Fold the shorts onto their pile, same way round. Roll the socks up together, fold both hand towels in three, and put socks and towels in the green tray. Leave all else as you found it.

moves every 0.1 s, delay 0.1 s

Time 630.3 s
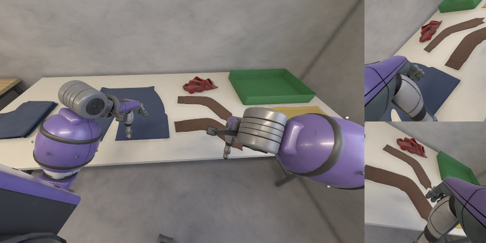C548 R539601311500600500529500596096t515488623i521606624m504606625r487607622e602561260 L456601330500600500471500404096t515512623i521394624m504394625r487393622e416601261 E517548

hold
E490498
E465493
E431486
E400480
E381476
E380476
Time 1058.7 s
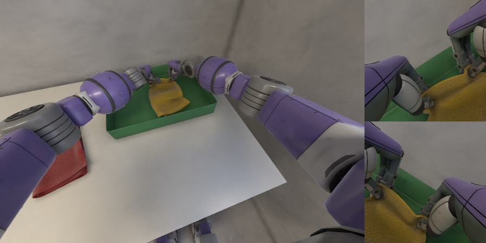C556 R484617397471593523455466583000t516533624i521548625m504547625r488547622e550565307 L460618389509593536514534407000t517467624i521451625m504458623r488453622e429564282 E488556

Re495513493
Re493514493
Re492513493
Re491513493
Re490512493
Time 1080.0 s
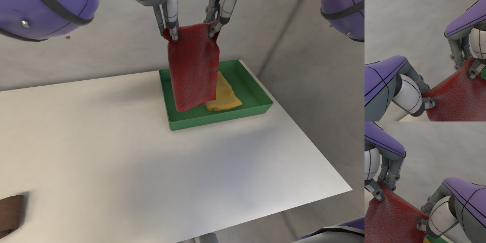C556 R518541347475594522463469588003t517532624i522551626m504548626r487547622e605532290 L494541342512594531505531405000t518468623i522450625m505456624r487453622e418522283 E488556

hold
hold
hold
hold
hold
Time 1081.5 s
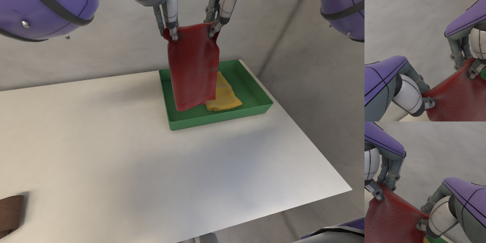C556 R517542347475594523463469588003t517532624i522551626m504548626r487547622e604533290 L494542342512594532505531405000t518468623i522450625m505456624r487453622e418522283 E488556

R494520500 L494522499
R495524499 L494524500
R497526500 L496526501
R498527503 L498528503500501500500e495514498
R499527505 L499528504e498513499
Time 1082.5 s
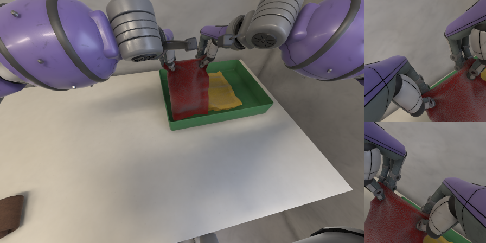C556 R515567350475594522463469588003t517532624i522551626m504548626r487547622e605542289 L491566345512594531504531405000t518468623i522450625m505456624r487453622e414536282 E488556

R499523513 L498523513
R498522515 L498523515
R498522517 L498523517
R498521519e492507506 L498522519
R498521520e491506507 L497521519e506508502
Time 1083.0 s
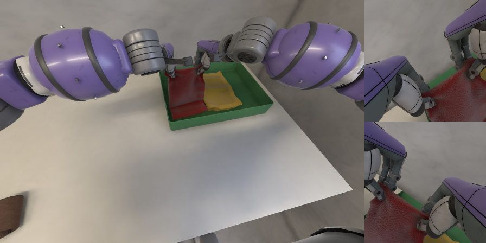C556 R514578358475594522463470588003t517532624i522551626m504548626r487547622e602548291 L490578353512594531504531405000t518468623i522450626m505456624r487453622e416543282 E488556

R497521520e490507507 L497521520e506507502
R497521520 L497521520e508508502
R498520520501501500500 L497521520e508509502
R497520520 L497521520
R497521520 L497521519
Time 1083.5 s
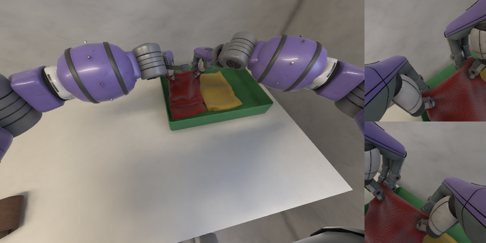C556 R512589368475594523463469588003t517532624i522551626m504548626r487547622e597551294 L489589363512594531504531405000t518468623i522450626m505456624r487453622e420547283 E488556

R497521519500500500500 L497521519
R497521518 L497521519
R498521519 L497521519
R497520519 L497521519
R497520519 L497521519
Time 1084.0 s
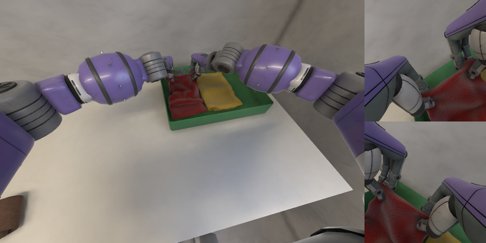C556 R511599378475594523464469588003t517532624i522551626m504548626r487547622e590556298 L488599373512594531504531405000t518468623i522450626m505456624r487453622e426553285 E488556

R497520519 L497520519e516505504
R497521520 L497520519
R497520519 L496519519
R497519519 L496520519
R497518518 L497519519
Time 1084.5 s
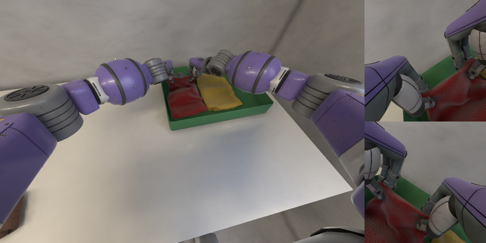C556 R509611389475594523463469588003t517532624i522551626m504548626r487547622e578560302 L486610384512594531504531405000t518468623i522450626m505456624r487453622e437557287 E488556

R497516517 L497518517
R498513514 L498514514
R498510511 L498510510
R499505506 L499506505
hold
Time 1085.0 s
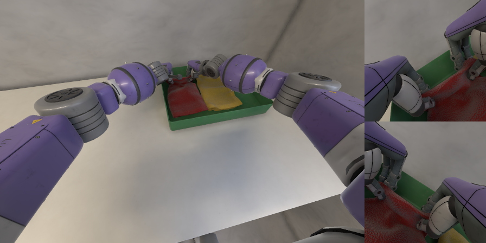C556 R508618396475594523464469588003t517532624i522551626m504548626r487547622e570561305 L485617391513594531504531405000t518468623i522450626m505456624r487453622e448559288 E488556

hold
hold
R500501502501500500500 L499501502501500500500
R500501504502500501500 L499502503502500500500
R499502506503500501500 L499502505503500500500
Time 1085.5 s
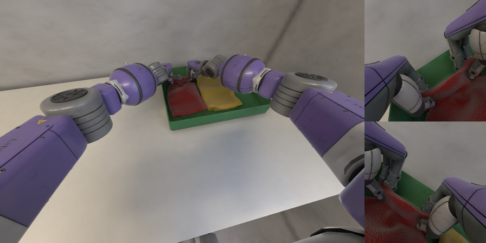C556 R508618397475594524464468587003t517532624i522551626m504548626r487547622e569561305 L484618392512594533504532405000t518468623i522450626m505456624r487453622e449559288 E488556

R499503507504500502500 L498502507504500500500
R499502506504500502500 L498502507504500500500
R499502505t504540480 L499502505503500500500
hold
R500501501501500500500
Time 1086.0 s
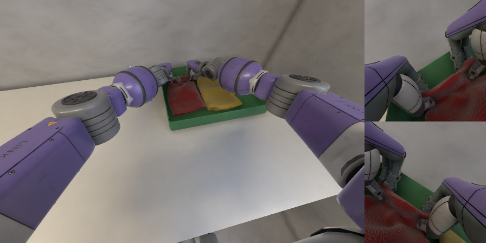C556 R507618400473592528464463586003t517532623i522551626m504549626r487547622e567562305 L484618395512592537504537407000t518467623i522450626m505456624r487453622e452560288 E488556

hold
hold
R500500501t504539481 L500500500501500500500t502462482m501509494
Rt502530488i497483492m500494495r500506500 L500499500t501471488i498516492m500501497r499495501
R500499500t499508498i499502499m500510499r500514501 L499498500t498493498i499497499m499484502r500489500
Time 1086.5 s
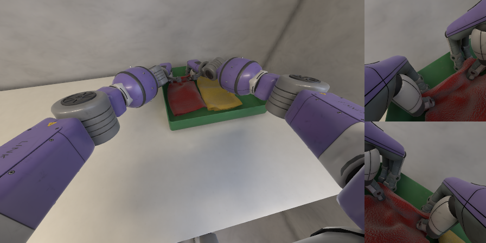C556 R507618400473592529464463586003t517532624i522551626m504549626r487547622e567562305 L484618395512592538504538408000t518467623i522450626m504456624r487453622e452560288 E488556

R501498500501500501500t498492501i499516500m500517500r500522500 L500498500t497509501i500483501m500479502r499480500
R501498500t498489501i498518499m501521500r500519500 L501498500501500500500t497512501i501482499m500477501r500485500
R500498500t498487501i498516497m501516498 L501498500t498515501i501483498r501491499
R499498499t499490500i499508499m500507499 L500498500t499508500i500492498m500493499r501494500
R499498499501500500500i500501500m500504499 L500498500i500499500m500497500
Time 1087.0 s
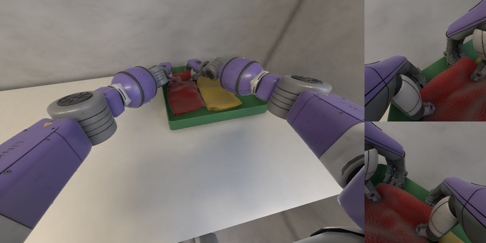C556 R507617400472591530464462585034t515523624i521573625m504571624r487571622e568563305 L484617395512591539504539408034t515477624i521427625m504430625r488433621e450560288 E488556

R500498500 L500498499t500502501r500496500
Rt501506500i500501500m500501500r500498500 L500498499501500500500t500499501i500498501r500500499
R500498500t501514498i500498499m500498500 Lt501492500i500500499m500502500r500503500
Rt501518497i500496499m500497500 Lt501486498i500503499m500504499
Rt501511498i500497499m500498500 Li500505499m500504499
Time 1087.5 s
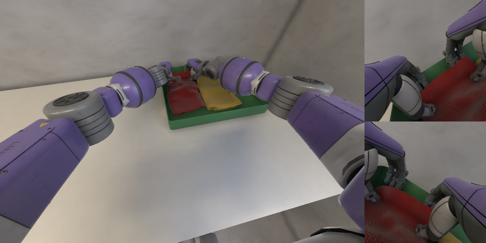C556 R507616399472591530464461585024t515532623i521570625m504571624r487569622e569563304 L484616394512591540504540408027t515472624i521429625m504430625r488432622e449561287 E488556

Rt500492502i500500501m500500501r500502500 Lt500494498i500503500r500502500
Lt499509501i500499501m500498501r500497500
Rt499489502 Lm500497501r500496500
R500499500 L500499500
R500494500 L500493500
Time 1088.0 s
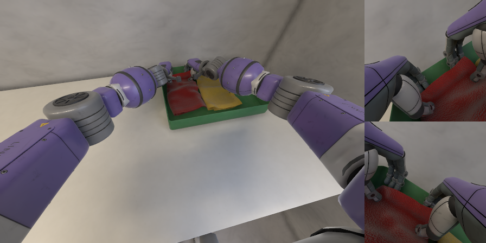C556 R507616399472591530464461585031t515524624i521570625m504571625r487571622e569563304 L484616394512591540504540408029t515474624i521430625m504430625r488430622e449561287 E488556

R500486499501500501500 L499486500501500500500
R499478498e510493499 L499478498e483489502
R499475496501500500500e512490500 L498474497501500500500e480486502
R500474495 L498474495e480486501
R501477493499500500500 L497477492499500500500
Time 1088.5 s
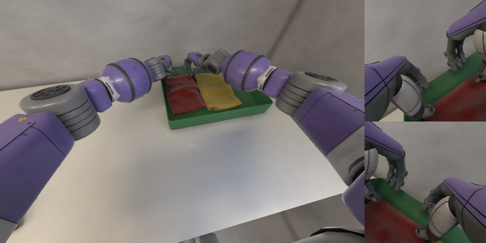C556 R507606398472591532465460584032t515523624i521570625m504571625r487571622e574559304 L483605393512590541504541409031t515476624i521430625m504430625r488429622e440555288 E488556

R502478490498500500500 L495478488498500500500
R503481486497500499500 L493480484496500500500
R504481483496500498500 L491482479495500500500
R505482479494500498500 L490483476494500500500
R506485476493500497500 L488486472492500499500
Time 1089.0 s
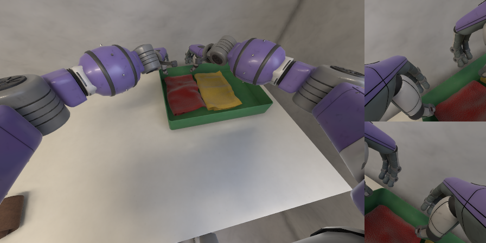C556 R509595390474593526464466587032t515523624i521570625m504571625r487571622e582554302 L479595383512593535504535406031t515476624i521430625m504430625r488429622e426549286 E488556

R506488475492500497500 L488487471492500499500e472484491
R505491479493500498500 L489492476493501500500
R504495485495499498500 L492495483494501500500
R502498493 L496499491
R500500498
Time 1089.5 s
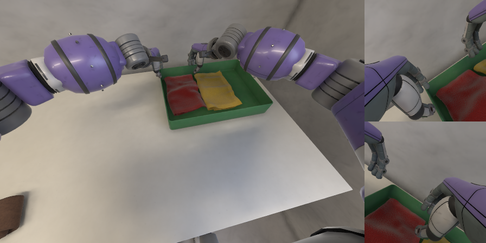C556 R512591380478596517463475589032t515523624i521570626m504571625r487571622e588551300 L475591372513596525504525403031t515476624i521430625m504430625r488429622e417544282 E488556

hold
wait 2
R500500500 L499499499t500501500
R502499498 L495498494500501500500t500507500i500494500m500494500r500494500
R505498496 L489497487499503500500t500512500i500488500m500488500r500489500
R509497493500501499500 L482497478498505501500t500516500i500484500m500484500r500486500
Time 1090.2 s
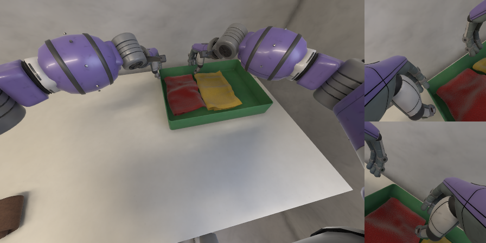C556 R513591379478596517462476589032t515523624i521570626m504571625r487571622e589551300 L473590369513596524502524403042t515482624i521424626m504424626r488424622e413544280 E488556

R511496491 L477496472498507501500t500518500i500483500m500482500r500484500
R513495490 L473496468497509501500t500519500i500482500m500482500r500482500
R514495489500500499500 L471495466497509501500t501518499i500482499m500482499r500484499e466486472
R514496489 L471495464497509502500t501514498i500487498m500486499r500486499e467485469
R513496489 L472495464497510502500m500492500r500490500
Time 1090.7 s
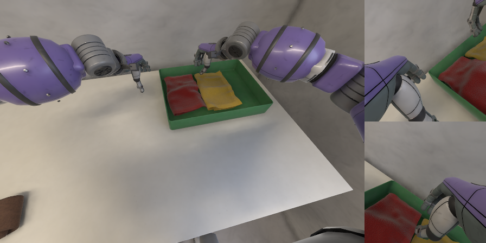C556 R519588375480596517463476590032t515523624i521570625m504571625r487571622e595549296 L460588354514597519489521403093t515507624i521398625m504399625r488401622e399540269 E488556

R514496489500500499500 L470496464497510502500r500494500
R514496489 L470497464497510501500
R513496489499500499500e512492491 L471498465497509501500t500501500i500499500
R513496489499500499500e511493491 L471498465497509502500
R513497490e511494490 L470499465498509502500
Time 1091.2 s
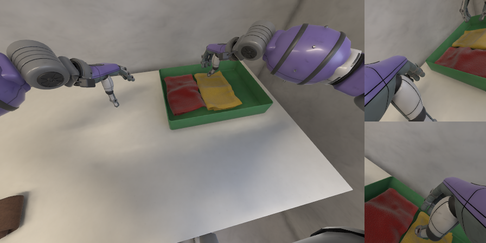C556 R527586368481597517463477590032t515523624i521570626m504571625r487571622e603546290 L444587333513598511470515406096t515513623i521394624m504394626r487393622e383535246 E488556

R513497490500501499500e511494490 L471498465498510502500
R513497489 L471499465498510502500
R513497490500500498500 L471500464498510502500
R512497490 L470500464498509502500
R512498490500500499500 L469500465498509502500
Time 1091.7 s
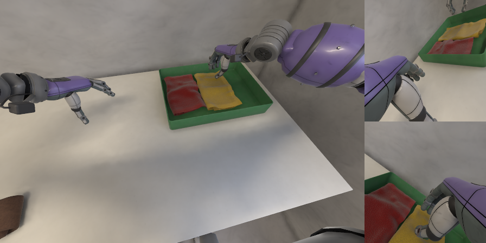C556 R534585363484597517463477590032t515523624i521570626m504571625r487571622e609543284 L428586314511599507454511412096t515513623i521394624m504394626r487393622e377533224 E488556

R512498490500500499500 L469501464498510503500
R513498490 L469502464498511503500
R513498489500500499500 L468502463498511503500
R512498489 L468502463498510503500
R511498490499501498500 L468503463499510503500
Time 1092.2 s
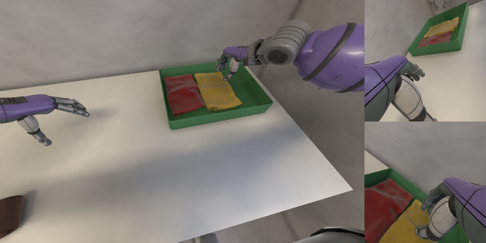C556 R540584358485597518462478590032t515523624i521570626m504571625r487571622e613541279 L413587296508600503439507421096t515513623i521394624m504394626r487393622e377533208 E488556

R513499490 L467504463499511503500
R512499490500500499500 L468504464499511503500
R512499490500500499500 L469504464499510503500e506502475
R511498490 L469505464499510502500e506505477
R511498490500500498500 L470506465499510502500e507503480
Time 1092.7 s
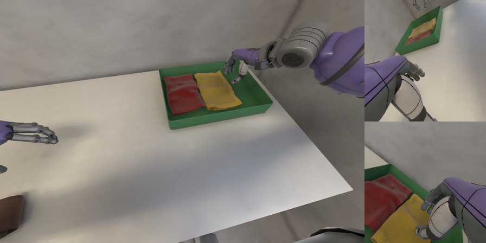C556 R546583353487598517463479590032t515523624i521570625m504571625r487571622e617539273 L397588276503600501426503433096t515513623i521394624m504394626r487393622e380532191 E488556

R511499491 L471507465499509502500
R511500491499500498500 L472508466499509502500
R510500491 L474507467500508502500
R510499491 L476508468500508501500
R509500491500501499500 L477511469499507501500
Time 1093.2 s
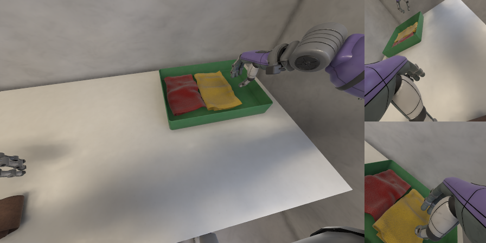C556 R552583348490598517462480590032t515523624i521570625m504571625r487571622e620536266 L382592258501600501416501446096t515513623i521394624m504394626r487393622e384533181 E488556

R509500491500501498500 L479515470499507501500
R508500492499500498500 L482522473500505501500
R507500494 L485527477500504500500
R505500495499500499500 L489526482499503500500
R504500496 L492520487499503500500
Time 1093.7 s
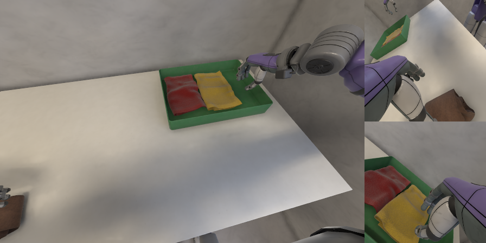C556 R556582344492598517462482591032t515523624i521570625m504571625r487571622e622534261 L372603244501600501410501455096t515513623i521394624m504394626r487393622e386533178 E488556

L496511493
hold
L500500500500500501500
R500500500500500499500
L500500500
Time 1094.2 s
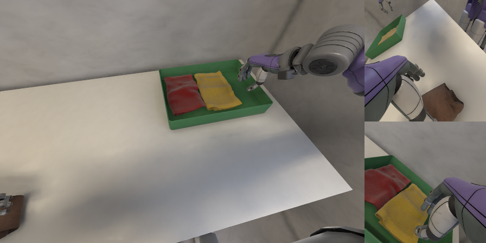C556 R557583343493598516462483591032t515523624i521570626m504571625r487571622e623533260 L371607241500600500410500457096t515513623i521394624m504394626r487393622e385533178 E488556

hold
hold
hold
hold
R501500501
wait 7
L500504500
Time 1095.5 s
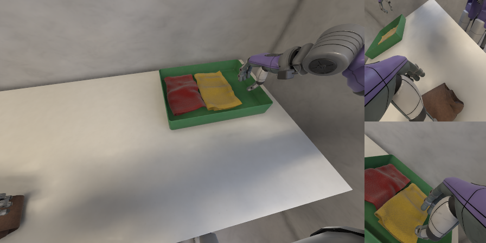C556 R557582343494598516462483591032t515523624i521570626m504571625r487571622e623533260 L371607241500600500410500457096t515513623i521394624m504394626r487393622e385533178 E488556

L500508500e500505500
L500513500e498505504
L500516500
L500518500
L500519500
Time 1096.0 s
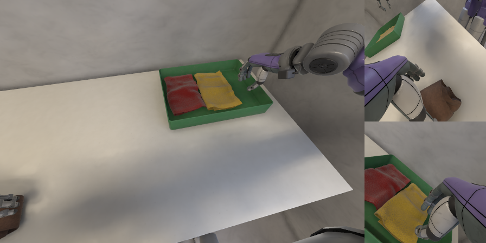C556 R557582343494598516462483591032t515523624i521570626m504571625r487571622e623533260 L371613241500600500410500457096t515513623i521394624m504394626r487393622e385534179 E488556

L500519500
L500517500
L500514500
L500510500
hold
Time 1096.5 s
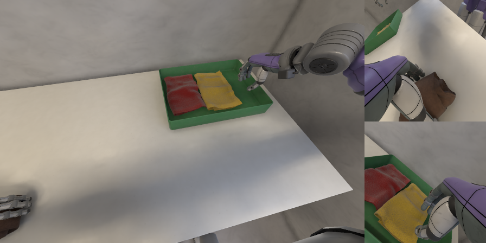C556 R557582343494598516462483591032t515523624i521570625m504571625r487571622e623533260 L371622241500600500410500457096t515513623i521394624m504394626r487393622e383535184 E488556

L500501500
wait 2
Lt500491502i500506502m500502500r500502500
Lt500486502i500512502m500508500r500508500
Lt500483502i500515501m500511500r500512500
Lt500487501i500511500m500511500r500512500
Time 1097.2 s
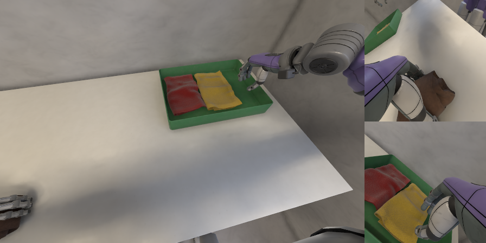C556 R557582343494598516462483591032t515523624i521570625m504571625r487571622e623533260 L371622241500600500410500457082t515500625i521406626m504401626r488400622e383535184 E488556

Lt500489500i500509499m500511500r500512500
Lt500490500i500511500m500512500r500512500
Lt500489500i500511500m500512500r500512500
Lt500491500i500510500m500512500r500512500
Lt500498500i500505500m500505500r500505500
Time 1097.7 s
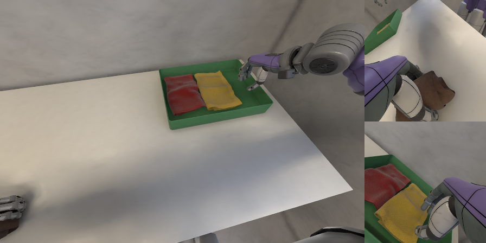C556 R557582343494598516462483591032t515523624i521570626m504571625r487571622e623533260 L371622241500600500410500457053t515486625i521420626m504417626r488417622e383535184 E488556

Lt500498500i500504500m500505500r500505500
Lt500501500i500501500m500501500r500504500
Lt500487498i500508499m500505499r500507500
Lt502472493i499516497m500509498r500506500
Lt502469491i499518496m500511497r500505500
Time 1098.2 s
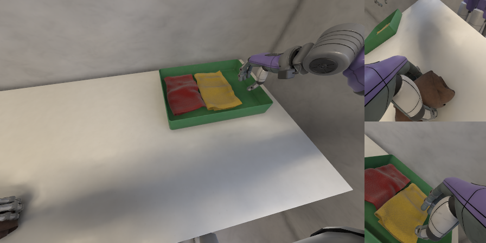C556 R557582343494598516462483591032t515523624i521570626m504571625r487571622e623533260 L371622241500600500410500457039t515480624i521427625m504424625r488426622e382535184 E488556

Lt501482495i500512497m500508498r500506500
Lt500497500i500505499m500504500r500508500
Lt500502501i500503500
Lt499503501m500501501r500505500
Lt499503501i500502501r500504500
